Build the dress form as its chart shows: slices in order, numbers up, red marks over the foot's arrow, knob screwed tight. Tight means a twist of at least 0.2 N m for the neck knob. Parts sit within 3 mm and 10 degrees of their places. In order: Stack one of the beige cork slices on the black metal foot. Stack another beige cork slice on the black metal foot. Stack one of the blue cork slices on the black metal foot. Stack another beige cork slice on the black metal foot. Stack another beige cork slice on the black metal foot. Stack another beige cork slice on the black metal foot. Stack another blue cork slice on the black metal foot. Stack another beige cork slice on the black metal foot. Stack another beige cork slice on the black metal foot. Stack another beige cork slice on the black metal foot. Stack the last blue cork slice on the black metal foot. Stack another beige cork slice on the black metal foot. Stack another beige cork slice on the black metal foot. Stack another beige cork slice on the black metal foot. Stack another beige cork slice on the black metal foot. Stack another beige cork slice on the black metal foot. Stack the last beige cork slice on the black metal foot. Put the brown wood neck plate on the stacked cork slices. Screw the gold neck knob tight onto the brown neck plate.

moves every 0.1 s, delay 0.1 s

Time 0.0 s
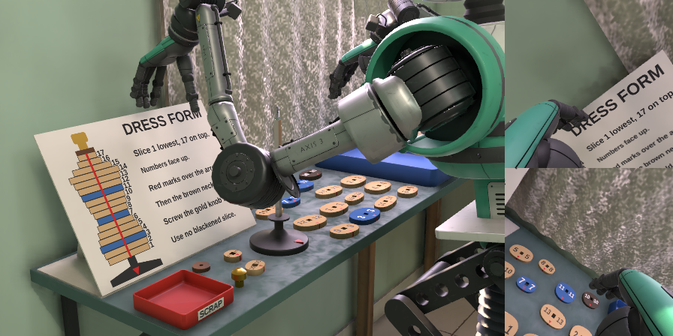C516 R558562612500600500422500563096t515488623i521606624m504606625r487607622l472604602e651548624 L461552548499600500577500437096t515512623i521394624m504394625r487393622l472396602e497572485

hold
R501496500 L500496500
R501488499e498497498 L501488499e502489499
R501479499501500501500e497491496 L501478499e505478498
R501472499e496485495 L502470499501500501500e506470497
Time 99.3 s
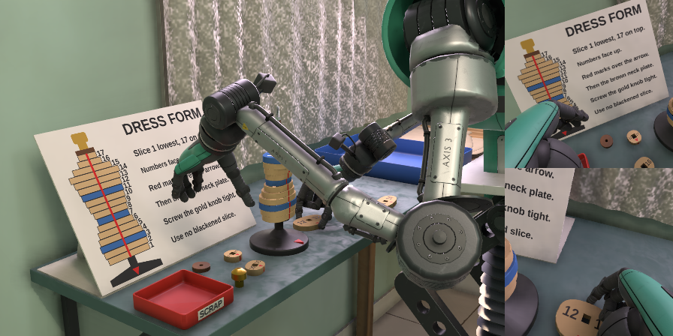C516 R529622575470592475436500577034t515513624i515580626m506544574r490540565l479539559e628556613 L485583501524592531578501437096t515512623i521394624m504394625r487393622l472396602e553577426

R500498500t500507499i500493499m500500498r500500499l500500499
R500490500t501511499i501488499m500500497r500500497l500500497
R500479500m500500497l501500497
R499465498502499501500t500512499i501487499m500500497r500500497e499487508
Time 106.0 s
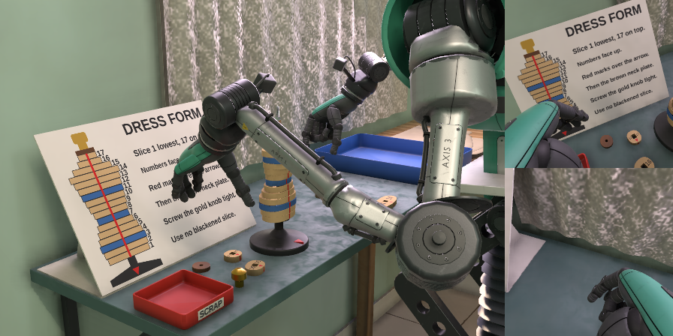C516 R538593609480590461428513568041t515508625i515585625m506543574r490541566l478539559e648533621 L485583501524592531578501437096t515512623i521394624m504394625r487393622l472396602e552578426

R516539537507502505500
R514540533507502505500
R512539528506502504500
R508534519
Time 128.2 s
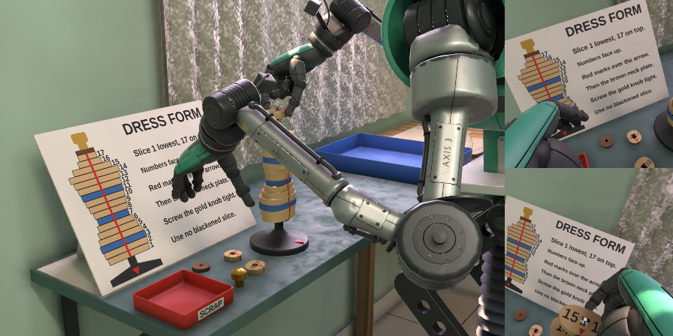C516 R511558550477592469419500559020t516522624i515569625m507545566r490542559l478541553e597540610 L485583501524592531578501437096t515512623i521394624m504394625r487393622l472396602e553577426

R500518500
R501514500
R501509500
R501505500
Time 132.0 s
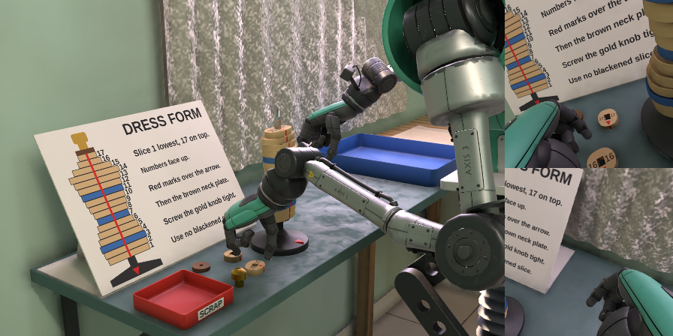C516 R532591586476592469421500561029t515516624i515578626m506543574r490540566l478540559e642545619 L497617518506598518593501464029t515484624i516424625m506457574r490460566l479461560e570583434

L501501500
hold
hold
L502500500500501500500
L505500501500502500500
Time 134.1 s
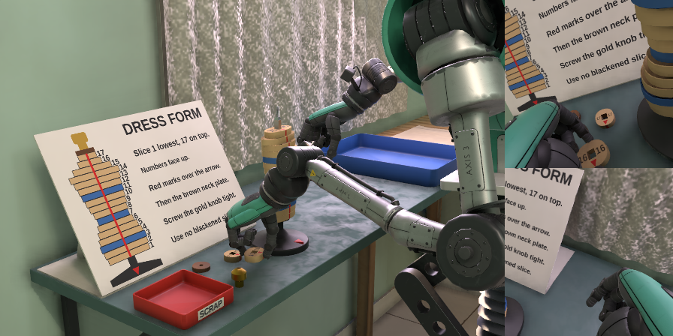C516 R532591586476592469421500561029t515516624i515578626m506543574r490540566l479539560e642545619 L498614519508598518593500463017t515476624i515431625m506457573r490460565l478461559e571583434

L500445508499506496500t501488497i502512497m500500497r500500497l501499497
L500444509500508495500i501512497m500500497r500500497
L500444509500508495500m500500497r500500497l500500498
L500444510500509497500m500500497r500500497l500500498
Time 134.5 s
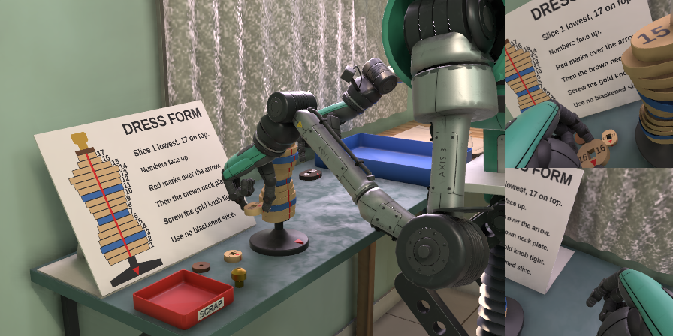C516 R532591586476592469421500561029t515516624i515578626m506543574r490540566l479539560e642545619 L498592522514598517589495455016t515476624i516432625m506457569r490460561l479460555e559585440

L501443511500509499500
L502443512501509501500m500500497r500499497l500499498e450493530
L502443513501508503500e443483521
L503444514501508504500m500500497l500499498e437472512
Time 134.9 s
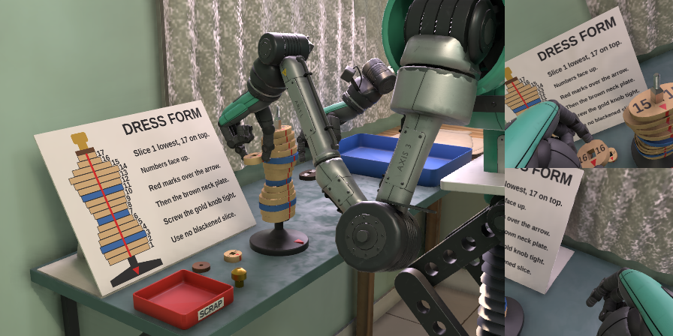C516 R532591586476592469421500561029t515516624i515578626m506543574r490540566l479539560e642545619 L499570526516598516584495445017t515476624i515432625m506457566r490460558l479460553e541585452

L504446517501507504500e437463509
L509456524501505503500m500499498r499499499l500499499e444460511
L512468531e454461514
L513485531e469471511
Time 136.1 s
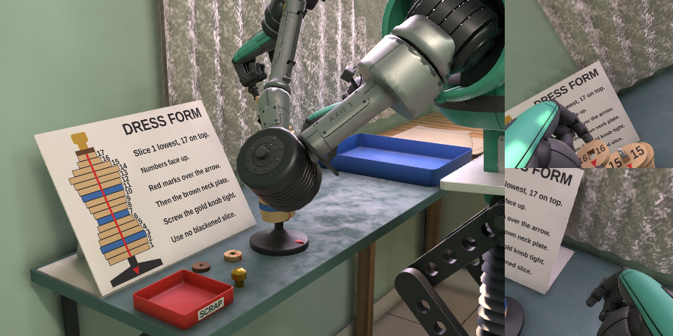C516 R532591586476592469421500561029t515516624i515578626m506543574r490540566l479539560e642545619 L505549542511598516579501439018t515477625i515432625m506455564r490458557l478459552e507562460

L511501511500499500500m500500502e493493507
L515502516e491490510
L513502516e493491509
L509503511t500493499i501507499e495493504
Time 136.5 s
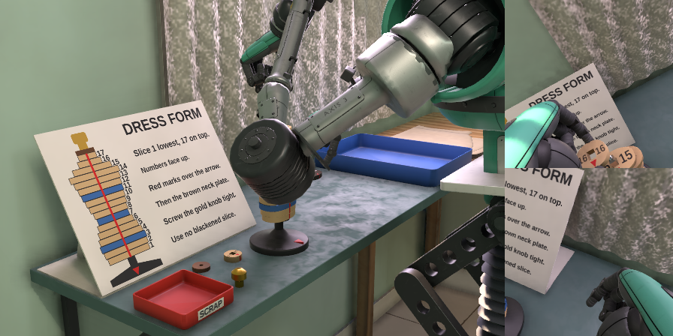C516 R532591586476592469421500561029t515516624i515578626m506543574r490540566l479539560e642545619 L510550547511598515580501440018t515476624i514431625m506456566r490458559l479459553e505559463

L504504505t500494499i501506499e497495497
L501507500e497496491
L500510499t500495499l500500501e498497488
L501514500e498496485
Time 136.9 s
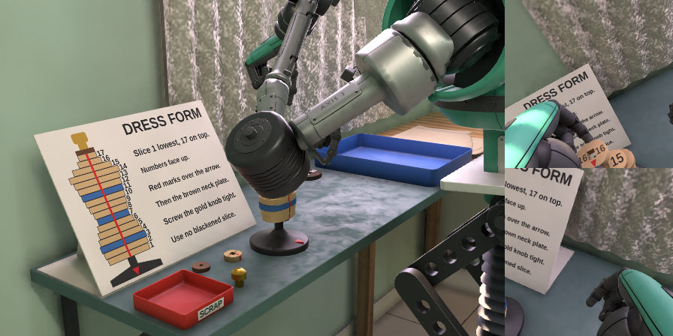C516 R532591586476592469421500561029t515516624i515578626m506543574r490540566l479539560e642545619 L511552548511598516580501440018t515476625i515431626m506456566r490458559l479459553e504558462

L500517500e500497484
L500519500e502500484
L500521499
L500517500
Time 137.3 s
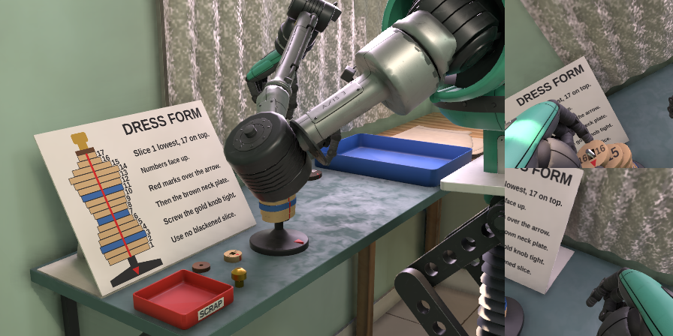C516 R532591586476592469421500561029t515516624i515578626m506543574r490540566l479539560e642545619 L511559549511598515580501440018t515476625i515431626m506456566r490458559l478459554e504557456

L500512500
L500505500
hold
Lt500494499
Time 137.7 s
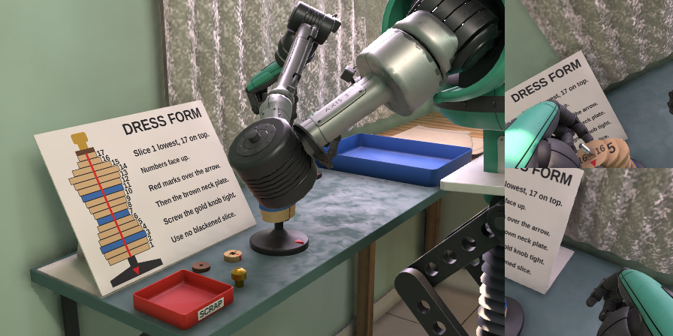C516 R532591586476592469421500561029t515516624i515578626m506543574r490540566l479539560e642545619 L511563549511598516580501440018t515476624i515431625m506456566r490458559l478459554e505558453

L500501500
Lt500493499i501507499
Lt500496499i501505499
Lt500499500i500502500
L500502500t500501500i500499500
L500501500t500501500i500498500
L500499499t500502500i500498500
L498493496t500503500i500498500
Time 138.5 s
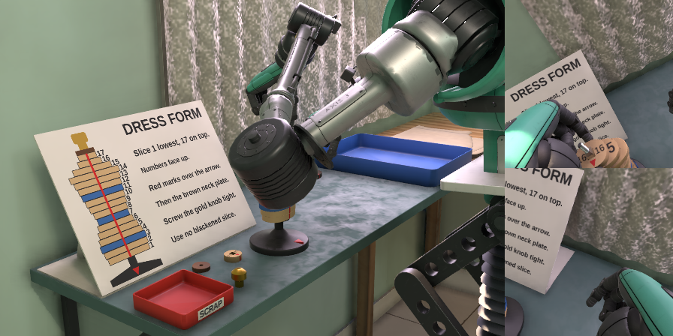C516 R532591586476592469421500561029t515516624i515578626m506543574r490540566l479539560e642545619 L511563549511598516580501440020t515478625i515430626m506456566r490458559l478459554e505558453

L494488492t500505500i500494500m500500501r500500501l500500501
L486486483m500501504r500500502l500500502
L478491475m500501505r500500503
L472511472502499499500m500500505l500500502
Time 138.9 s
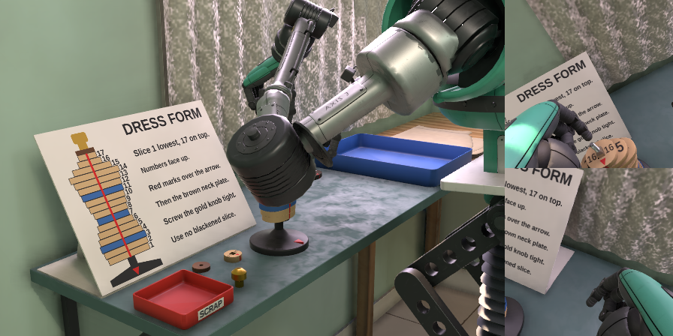C516 R532591586476592469421500561029t515516624i515578626m506543574r490540566l479539560e642545619 L508560545511598516580501440027t515482625i515425626m506456568r490458560l478459555e504556450

L470532476503499498500m500500504r500500502
L473548481504499497500r500500502l500500502
L478554487505498497500r500500502
L483557491506498496500m500500501
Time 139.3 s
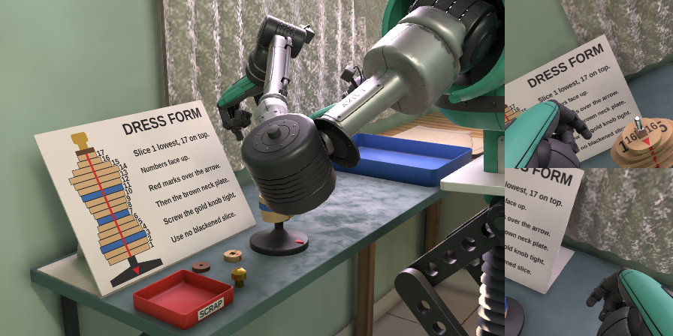C516 R532591586476592469421500561029t515516624i515578626m506543574r490540566l479539560e642545619 L497570536514597519580501440028t515483625i515423626m506457573r490458563l478459557e510553431

L485558492506498496500r500501501l501501501
L486559493506498496500r500501501
L488560493505498497500
L490558495505498497500r500501501l500501501
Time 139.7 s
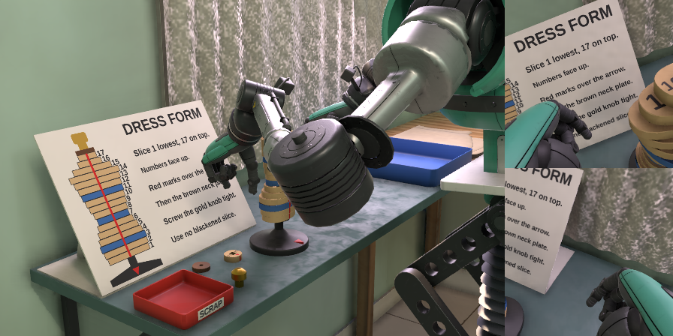C516 R532591586476592469421500561029t515516624i515578626m506543574r490540566l479539560e642545619 L491592533519594527582500442028t515483625i515423626m506457574r490459565l478460559e518553421

L492555496504498498500e512514500
L495545497503499499500e509512503
L498533498
L500517500
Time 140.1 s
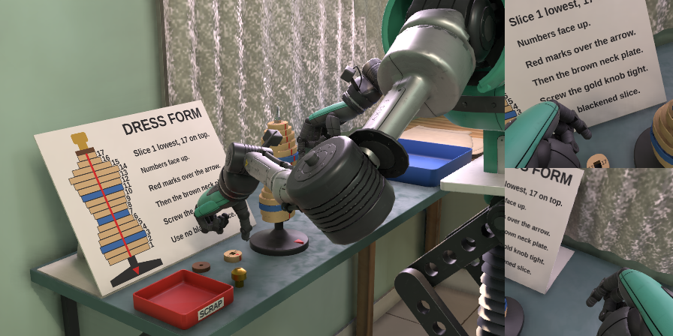C516 R532591586476592469421500561029t515516624i515578626m506543574r490540566l479539560e642545619 L487614531521592532583501444028t515483625i515423626m506457574r490460566l478461560e523558421

hold
L500500500
hold
hold
L500508500t500495500i500506500
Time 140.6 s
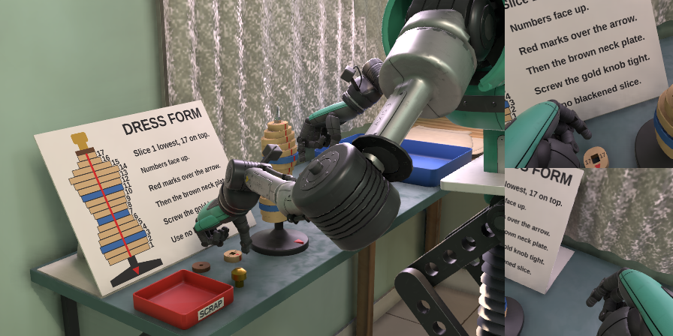C516 R532591586476592469421500561029t515516624i515578626m506543574r490540566l479539560e642545619 L487618531521592533583501444028t515483625i515423626m506457574r490460566l478461560e524560421

L500515500
L500514500500501499500t500495500i500506500
L500507500t500495500i500506500
L499503499t500496500i500506500
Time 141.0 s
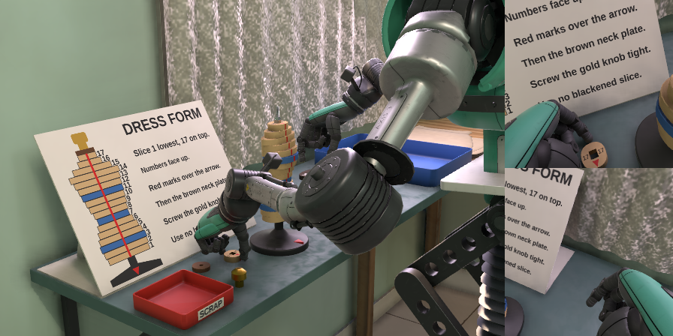C516 R532591586476592469421500561029t515516624i515578626m506543574r490540566l479539560e642545619 L487622531522592533583501444021t515479625i515429626m506457574r490460566l478461560e525561422

L500503499t500495500i500507500
Lt499498499i500503499
L500501500t500493498i501507498m500500499r500500499l501500499
L500492500t500489497i501510497m500500497r500500497l501500497
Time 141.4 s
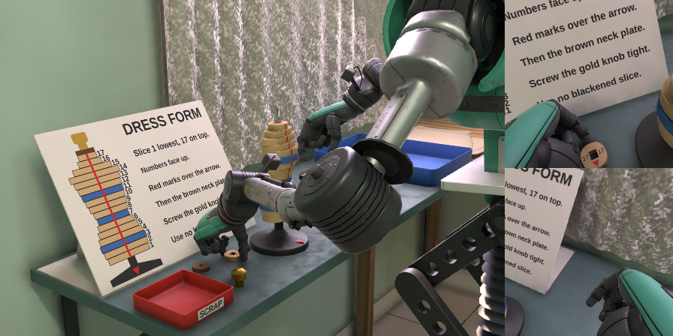C516 R532591586476592469421500561029t515516624i515578626m506543574r490540566l479539560e642545619 L487623531522592533582501443018t516478625i515433626m506457574r490460566l478461560e525561422

L501481500t500486497i502512497
L502465501t500491499i501508498m500500497r500500497l501500497
L504455501t500495500i501505499m500500497r500500497l501499497
L505446502t500494499m500500497
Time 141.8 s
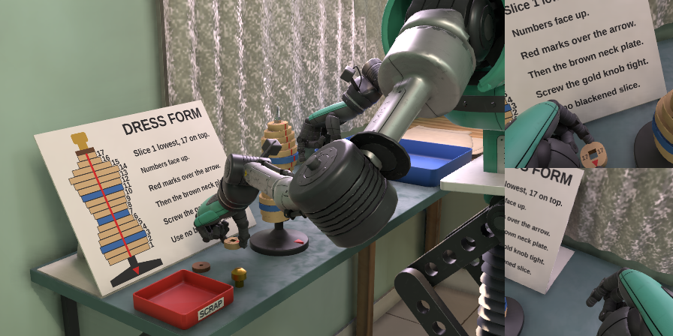C516 R532591586476592469421500561029t515516624i515578626m506543574r490540566l479539560e642545619 L488611531522592533582500443017t515477625i515434626m507456570r490460562l479461556e523556420

L506443503500501500500t501492498i501507498m500500497r500499497l500499498
L507441504500502500500t501491498i501508498m500500497l500499498
L508441504500502500500t501490498i501510497m500500497r500499498
L509441503500502500500t501489498i501511497m500500497r500499498l500499498
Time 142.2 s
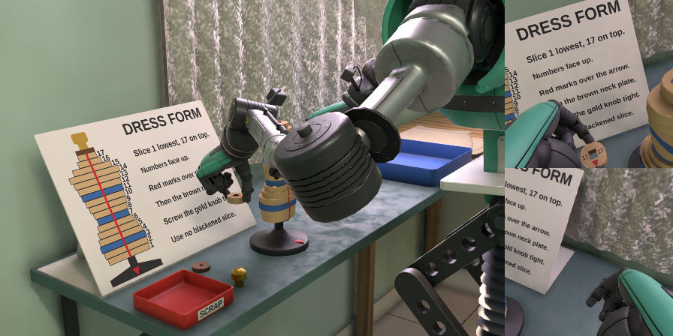C516 R532591586476592469421500561029t515516624i515578626m506543574r490540566l479539560e642545619 L490591532522592532582501442017t515477624i516433625m507456567r490459559l479460553e519550418

L509441503500502500500t501488498i501512497m500500497
L509441504500503499500m500499498r499499498
L510442506l500499499
L514444510500502500500m500499499r500499499
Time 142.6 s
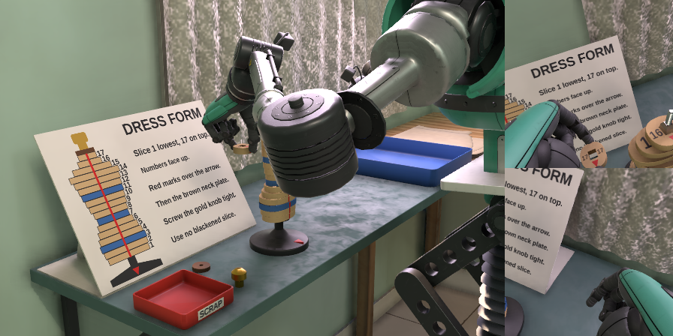C516 R532591586476592469421500561029t515516624i515578626m506543574r490540566l479539560e642545619 L494567533523592532580501440017t515477624i515434625m507456564r490458557l479459552e514543419

L519450515
L527464524500501500500
L533481530500501499500
L531494528
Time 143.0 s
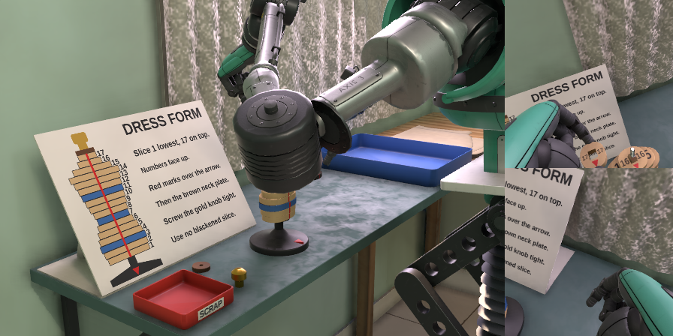C516 R532591586476592469421500561029t515516624i515578626m506543574r490540566l479539560e642545619 L502550540523592531579501439017t515477624i515434625m507455563r490457556l478458551e506545431

L523501521
L513502511
Lt501492498i501508498r499499499
Lt501495499i501505499m500500501r499500500l500501501
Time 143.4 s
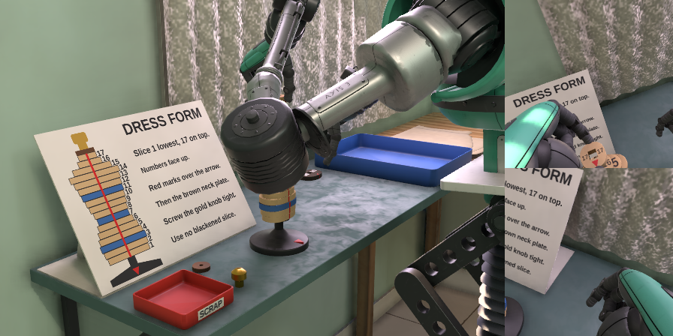C516 R532591586476592469421500561029t515516624i515578626m506543574r490540566l479539560e642545619 L511550548523592531579501439017t515477624i515434625m507455563r490457556l478458551e502550445

Lm500500502r500500502
Lt500494499m500501503r500501502l501501502
Lr500501502
hold
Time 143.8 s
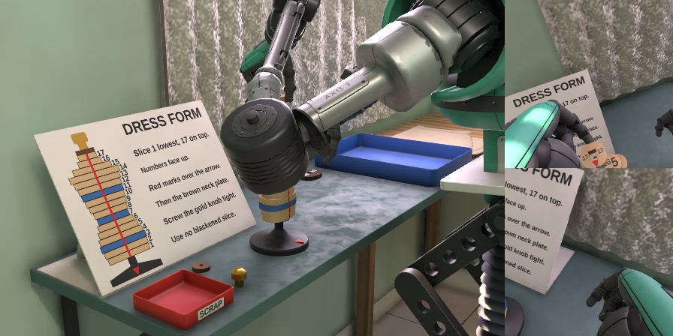C516 R532591586476592469421500561029t515516624i515578626m506543574r490540566l479539560e642545619 L510550548523592531579501439018t516477624i515433625m507456565r490458558l479459553e502550445

L499501500
hold
hold
hold
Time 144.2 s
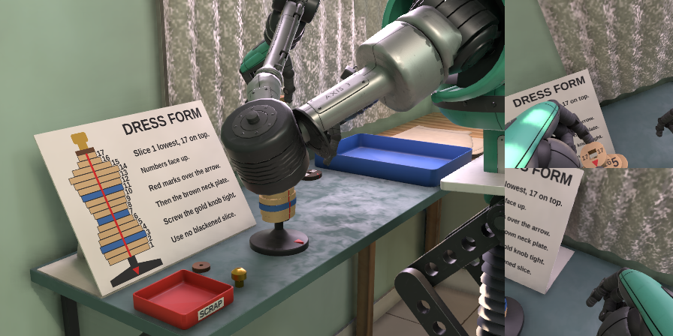C516 R532591586476592469421500561029t515516624i515578626m506543574r490540566l479539560e642545619 L510550548523592531579501439017t515477624i515433625m507456566r490458559l479459553e503550445

L501501500500499500500
L500504501
L500509501501499501500
L500513500
L501519499500499500500
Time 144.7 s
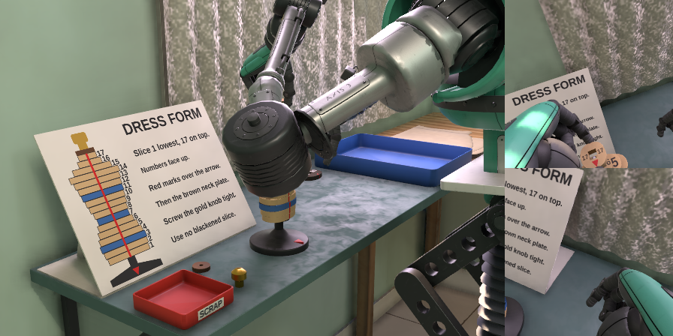C516 R532591586476592469421500561029t515516624i515578626m506543574r490540566l479539560e642545619 L510553548522592532580502440017t515477624i515433625m507456566r490458559l479459553e504551443

L500522500
L500518500
L500510500
hold
